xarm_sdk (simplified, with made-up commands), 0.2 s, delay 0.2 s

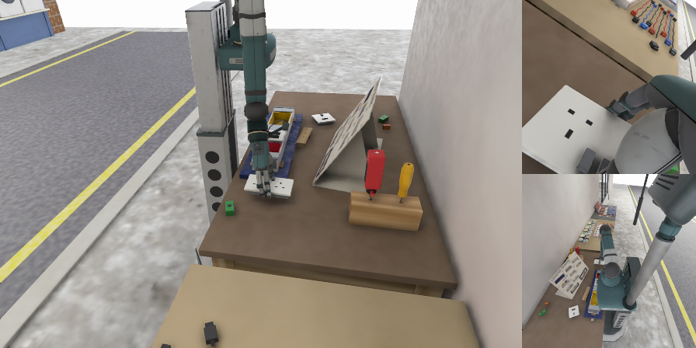R 188 -489 60, 21 -1 -98, -6 -100 0, 82, tips 15 -1 125, 24 98 127, 6 94 125. Base. Camera 302 -1396 688, -13 83 -54, 99 13 -3
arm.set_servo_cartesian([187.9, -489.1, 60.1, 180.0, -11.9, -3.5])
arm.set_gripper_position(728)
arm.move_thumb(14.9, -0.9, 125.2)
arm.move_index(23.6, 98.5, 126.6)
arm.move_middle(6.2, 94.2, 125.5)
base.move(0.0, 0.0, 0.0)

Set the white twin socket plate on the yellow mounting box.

arm.set_servo_cartesian([193.2, -483.1, 114.1, 180.6, -10.4, -1.2])
arm.set_gripper_position(598)
arm.move_thumb(15.9, 11.1, 126.2)
arm.move_index(23.4, 95.2, 127.4)
arm.move_middle(6.3, 84.9, 125.3)
